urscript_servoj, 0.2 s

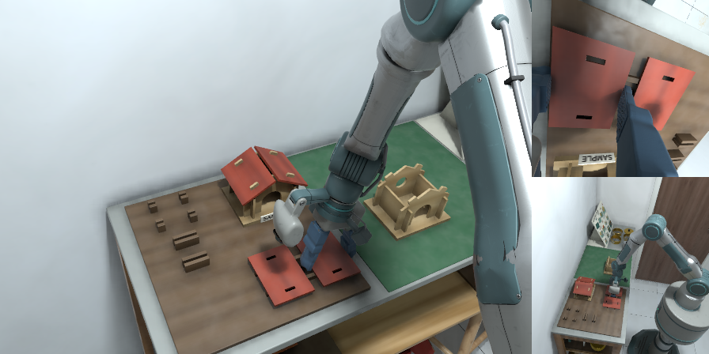R joints -3 48 115 34 25 -47, 493 81 29, -7 24 -97, -29 92 25, 82. Torso joints 309. Base. Camera -72 282 778, 73 -13 -67, -14 -99 5
servoj([-0.0460, 0.8321, 1.9986, 0.5924, 0.4410, -0.8169])
rq_move(23)
set_torso([0.309])
set_base([0.000, 0.000, 0.0000])

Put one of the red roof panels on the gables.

servoj([-0.0439, 0.8025, 2.0063, 0.5658, 0.4598, -0.7894])
rq_move(51)
